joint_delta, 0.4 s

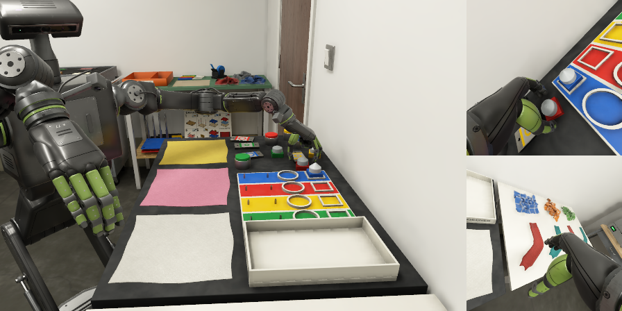R joints 95 41 -66 102 -113 96 -126, 528 -172 230, 0 0 -100, 100 0 0, 96, tips 15 -12 123, 21 106 124, 4 106 125, -13 107 122, -28 104 102. L joints 22 76 -12 86 56 -66 31, 481 594 40, 1 2 -100, -87 -50 -2, 61, tips 15 -9 124, 24 -85 126, 7 -85 125, -10 -40 66, -22 -39 59. Torso joints 346. Base. Camera 978 -369 494, -60 70 -38, 77 64 -2

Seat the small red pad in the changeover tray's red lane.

R500500500500500500500500 L483501481496497534515501t500500500i500499500m500500500r500500499l500500500 B500500500
